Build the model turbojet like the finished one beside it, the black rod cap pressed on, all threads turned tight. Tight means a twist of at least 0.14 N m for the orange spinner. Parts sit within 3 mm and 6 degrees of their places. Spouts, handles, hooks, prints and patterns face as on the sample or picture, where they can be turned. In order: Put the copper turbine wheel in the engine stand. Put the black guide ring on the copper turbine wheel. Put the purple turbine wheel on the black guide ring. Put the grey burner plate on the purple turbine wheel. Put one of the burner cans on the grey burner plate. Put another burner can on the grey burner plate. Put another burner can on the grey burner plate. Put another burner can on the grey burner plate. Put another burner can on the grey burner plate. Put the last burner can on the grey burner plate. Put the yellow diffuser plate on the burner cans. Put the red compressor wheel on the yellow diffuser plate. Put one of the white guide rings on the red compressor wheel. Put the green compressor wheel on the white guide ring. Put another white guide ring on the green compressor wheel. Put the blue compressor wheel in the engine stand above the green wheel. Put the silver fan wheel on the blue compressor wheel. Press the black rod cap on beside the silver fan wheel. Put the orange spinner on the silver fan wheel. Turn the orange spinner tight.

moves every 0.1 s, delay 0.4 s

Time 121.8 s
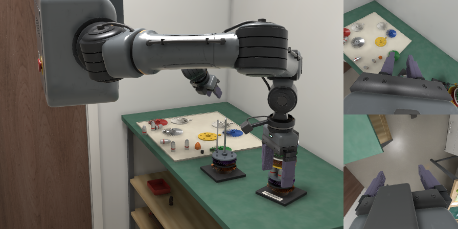C519 R569645554500600500528500404094e542548493 L549645739545564562581499441034e446582729

B494543443
B494536452
B495528463
B497519474
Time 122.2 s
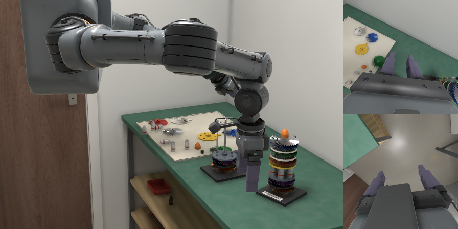C519 R550645550500600500505500400094e509548495 L571645735558564550566499425034e469582747

B498510486
hold
hold
hold
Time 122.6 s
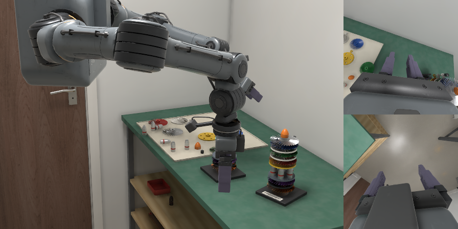C519 R536645549500600500490500400094e488548501 L585645728565564541554500416034e486582756

hold
hold
L494504504499501502500
L487510509497502505500
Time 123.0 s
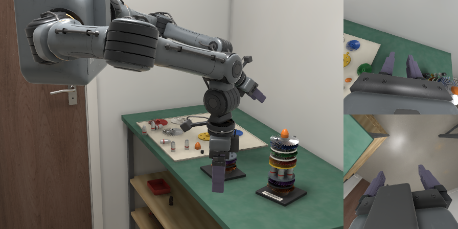C519 R534645549500600500488500401094e485548502 L587645727566564539551499414034e489582757

L477517516495503509500
L468523521494504512500
L462526525493504514500
L461527526492505515500
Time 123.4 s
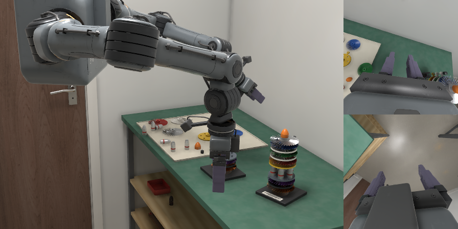C519 R534645548500600500488500401094e485548502 L586647728565566538550499414034e488581758

L461527526492505515500
L460528526493505515500
L460527525494505515500
L460526526494505515500
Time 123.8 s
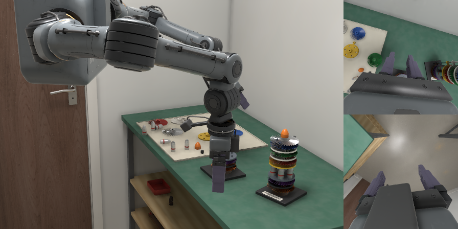C519 R534645549500600500488500401094e485548502 L571657737553580527545500411034e479577764

L461526526494505515500
L460526526494504516500
L459526526494504516500
L460525527495505516500
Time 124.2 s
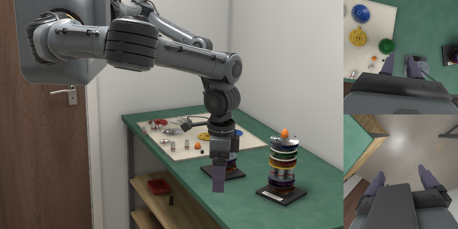C519 R534645549500600500488500401094e485548502 L553669749535593514538500408034e470570769

L460525527495505516500
L460525526495505516500
L459525526496505516500
L459525527497505516500
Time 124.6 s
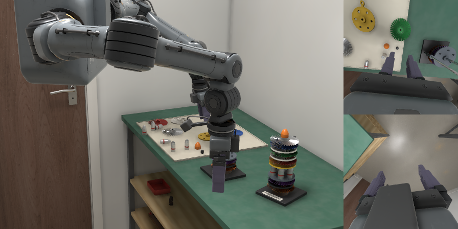C519 R534645549500600500488500401094e485548502 L535680760513599504532499405034e467569770

L459525527497505516500
L461523527497505516500
L462524526497505515500
L465524524498504514500
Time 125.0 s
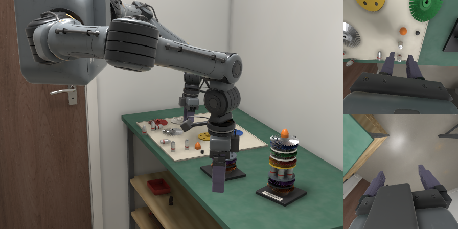C519 R534645549500600500488500401094e485548502 L517692772488599496524499403034e469574769

L476520516499503510500
L490515508
L497509504501500501500
L499503502501500501500
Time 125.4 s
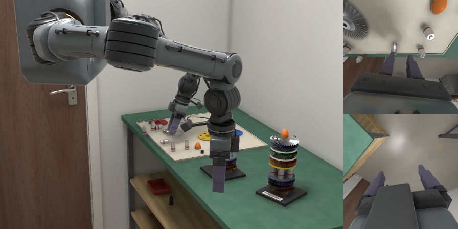C519 R534645549500600500488500401094e485548502 L500702783465593493517499402034e476585763

hold
hold
hold
hold
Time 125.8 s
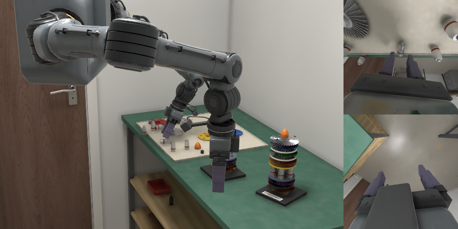C519 R534645549500600500488500401094e485548502 L495708787459591493516499401034e483596754

L499507500
L499514501e511516482
L498518499e515524473
L500516500e513525471
L500509501
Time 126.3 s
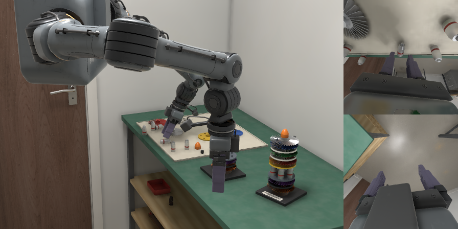C519 R534645549500600500488500401094e485548502 L495708787459591493516500401034e484596754

L502502501
hold
L500501499500500500466
hold
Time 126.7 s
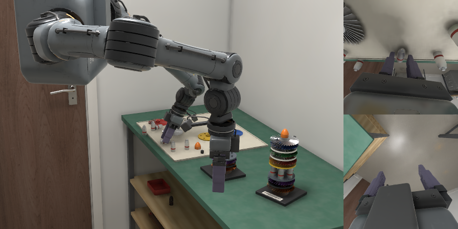C519 R534645549500600500488500401094e485547502 L494715787459591493516499401034e489605744

hold
hold
hold
hold
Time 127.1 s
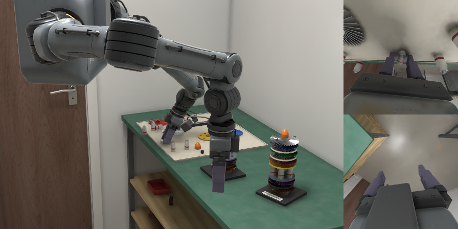C519 R534645549500600500488500401094e485548502 L495715787459591493516500401034e489606743

L499499500
L498495499e493489515
L499490498e485476529
L498489496500500497500e474471539
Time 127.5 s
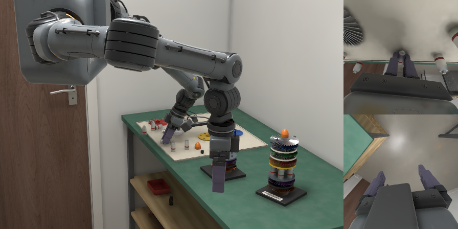C519 R534645549500600500488500401094e485548502 L495715787459591493516500401019e489606743

L499490490501501494500
L500489488501501492500
L501489483501502489500
L501488477501502486500
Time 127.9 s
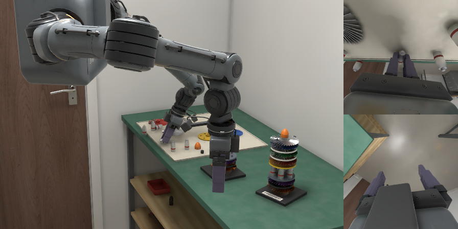C519 R534645549500600500488500401094e484548502 L494713786459591493516500401018e486601749

L502486471501503484500
L505486469501503483500
L507487468500503483500
L509488468500503482500
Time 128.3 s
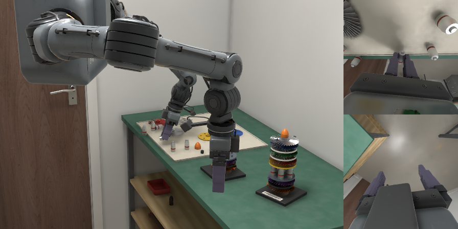C519 R534645549500600500488500401094e485548502 L494709781470595497513501401018e471586764

L513488470500503482500
L516489471500503482500
L520489472501502482500
L523490472501502482500
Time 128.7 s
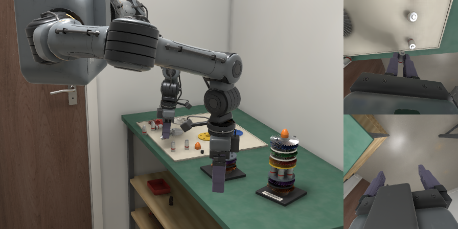C519 R534645549500600500488500401094e485548502 L496702769494600500509501400018e461569771

L526492473500503482500
L529492474500503482500
L531492473500503481500
L531493474500503481500
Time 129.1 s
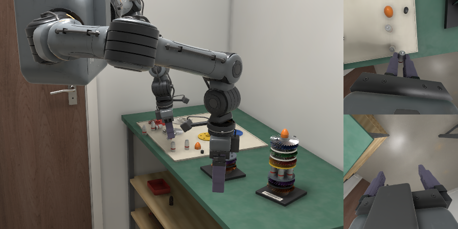C519 R534645549500600500488500401094e485548502 L504697756522598501506500400018e458562773

L530492474499503482500
L531491474499503482500
L531491474500503482500
L530491474500503481500
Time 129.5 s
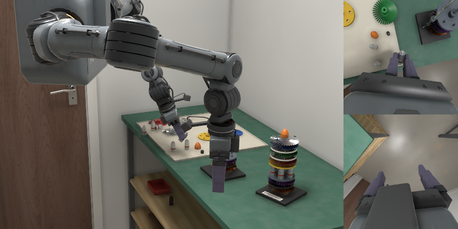C519 R534645549500600500488500401094e485548502 L516693744548588501501500400018e458565772

L530491474499503481500
L530491474498503482500
L528492476499502483500
L522496480499502486500
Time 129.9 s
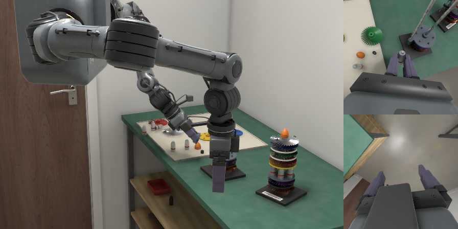C519 R534645549500600500488500401094e485548502 L530690733569572497496500400018e459576771

L515502485499502490500
L508509493
L503513498500500498500
hold
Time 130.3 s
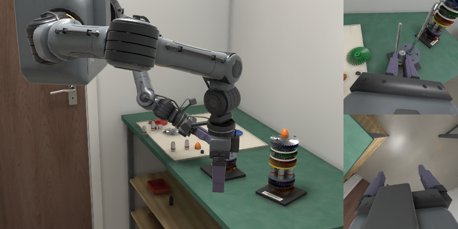C519 R534645549500600500488500401094e485548502 L543686722586551493492500400018e460590766

L500503500
hold
hold
hold
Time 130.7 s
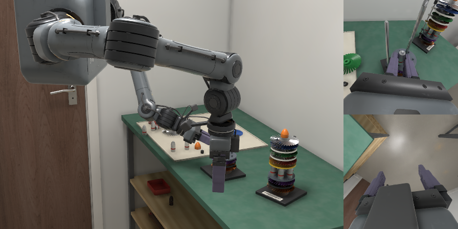C519 R534645549500600500488500401094e485548502 L548689718590542491491500400018e461599761

hold
L500499500
hold
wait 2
L500501500
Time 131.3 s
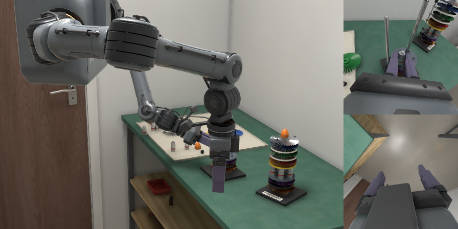C519 R534645549500600500488500401094e485548502 L548690718590542492491500400018e461600761

L500503500
L500505500
L500505500
L500504500
L500504500
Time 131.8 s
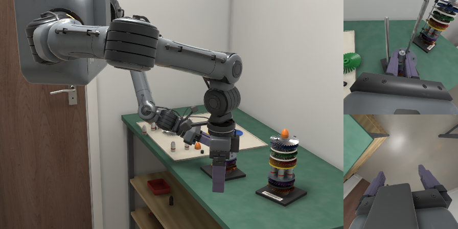C519 R534645549500600500488500401094e485548502 L548690718590542492491500400018e461600761

L500504500
L500504500
L500503500
hold
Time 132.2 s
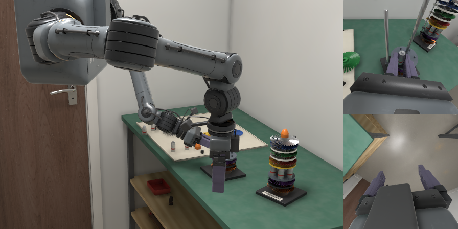C519 R534645549500600500488500401094e485548502 L548692718590542492491500400018e461601760

hold
L500500500500500500510
L500500500500500500506
hold
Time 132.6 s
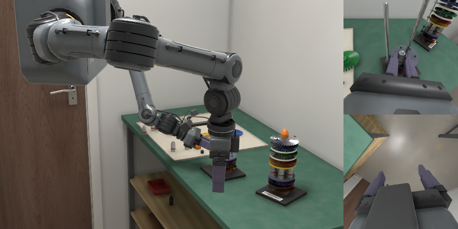C519 R534645549500600500488500401094e485548502 L548693718590542492491500400018e461603759

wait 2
L496496501
L489491501
L481484503
L476479504500500500510
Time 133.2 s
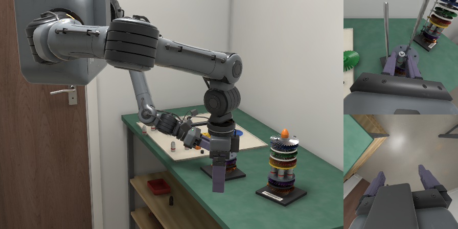C519 R534645549500600500488500401094e485548502 L548693718590542492491500400025e461603759

L476484515500504502500
L478495528500509504500
L481504540501512505500
L483511544501514506500
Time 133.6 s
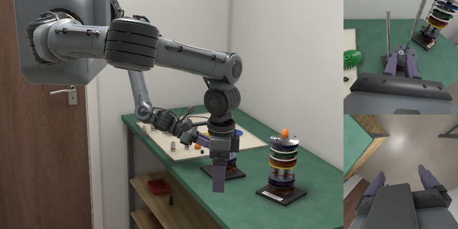C519 R534645549500600500488500401094e485548502 L543689718590542492491500400024e459599762

L485513547502514507500
L484513549503515507500
L484513549503515506500
L483513549503515506500
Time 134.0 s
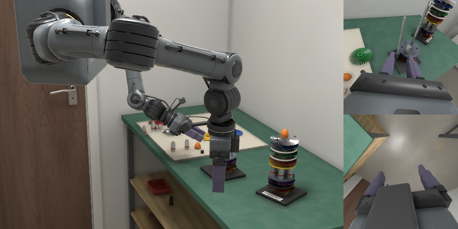C519 R534645549500600500488500401094e485548502 L533686729587547482480500402034e457586768

L484513547503514506500
L485514546503513506500
L488515534503510505500
L494515518502506502500
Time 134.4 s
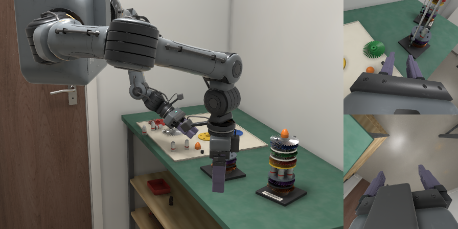C519 R534645549500600500488500401094e485548502 L526692751576556465458500409034e456580770

L498511507
hold
hold
L501500500
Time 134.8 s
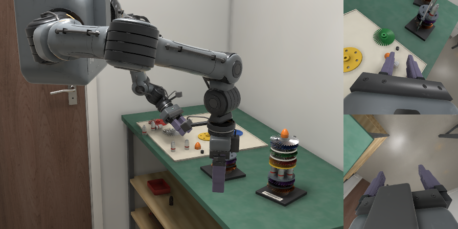C519 R534645549500600500488500401094e485548502 L519698770562563454441500419034e456585768

hold
L500505500
L500511500
L500519499
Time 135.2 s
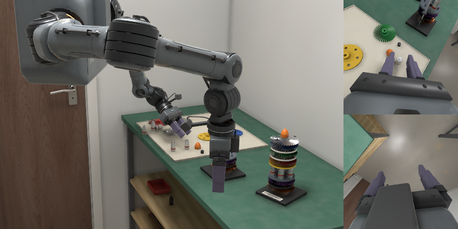C519 R534645549500600500488500401094e485548502 L518701771562564454440500420034e456590767

L500524500
L500522499
L500518499
L500511501
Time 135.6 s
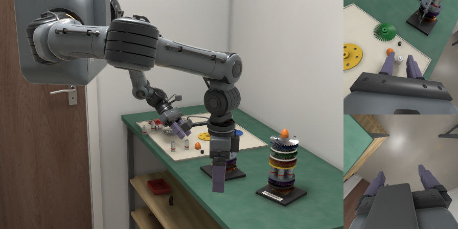C519 R534645549500600500488500401094e485548502 L519703771562564454440500420034e456593765

hold
hold
L500500500500500501465
hold
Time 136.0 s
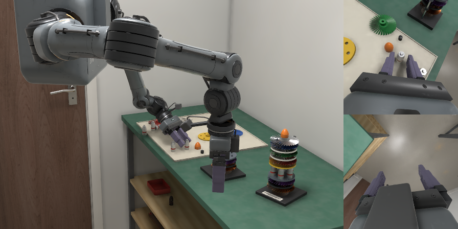C519 R534645549500600500488500401094e485548502 L519712771562564453440500420034e456605758

hold
hold
hold
hold
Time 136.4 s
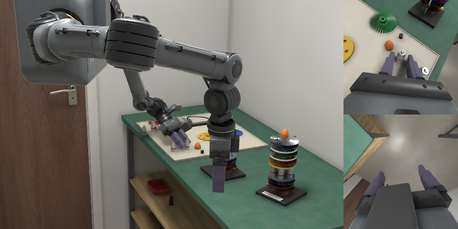C519 R534645549500600500488500401094e485548502 L518713771561564454440500420034e456607758

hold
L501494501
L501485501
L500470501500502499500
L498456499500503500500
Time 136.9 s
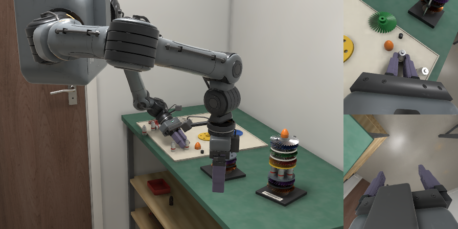C519 R534645549500600500488500401094e485548502 L518713771561564454440499420018e456606758

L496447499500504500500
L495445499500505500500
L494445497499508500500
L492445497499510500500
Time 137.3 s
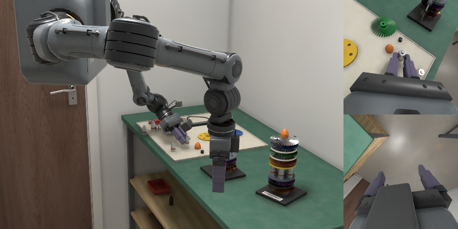C519 R534645548500600500488500401094e485548502 L519707771561564453439500421019e456597763

L490445497499511500500
L489446496499512500500
L489446496499513500500
L489447497499513500500
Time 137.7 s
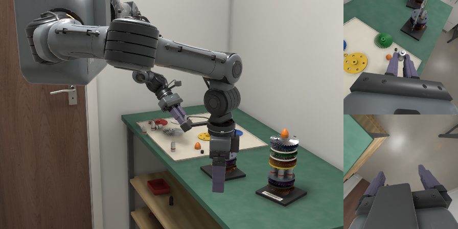C519 R534645549500600500488500401094e485548502 L517683771557564449433500426018e456570772

L491458497500511500500e495466495
L494471498500508500500
L497485498499504500500
hold
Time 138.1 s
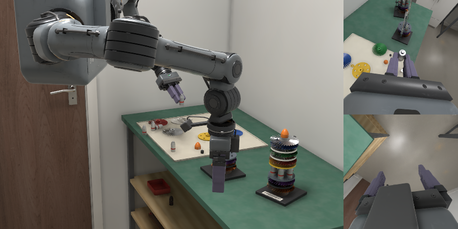C519 R534645549500600500488500401094e485548502 L512659769548564440422500438018e455548772

L500500500
hold
hold
B499501496
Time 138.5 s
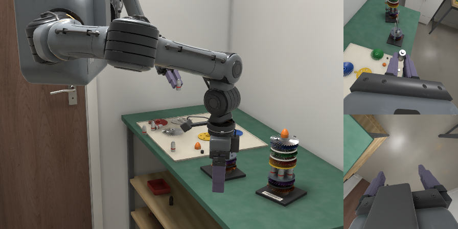C519 R534645549500600500488500401094e485548502 L509645768540564435415500448018e454536770

B495504487
B490507476
B486511465
B482515454
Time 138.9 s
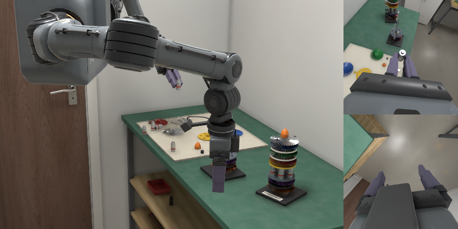C519 R534645549500600500488500401094e485548502 L509645768540564434415500448018e454537771

L500499500 B479518445
B476520437
B474522431
B473524427
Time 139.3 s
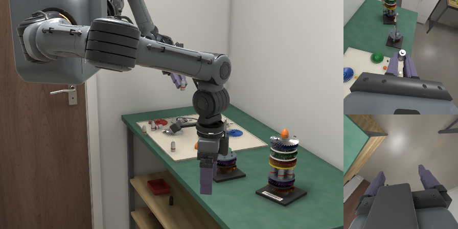C519 R525645545500600500481500402094e472548502 L515645766536564432411500454018e460537772

B472525425
B472525424
B472524425
B473523428
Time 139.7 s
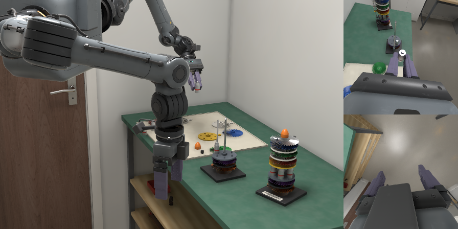C519 R498645538500600500463500407094e439548506 L530645757522564426404500471018e478537773

B475522432
B477520438
B479518446
B483515455
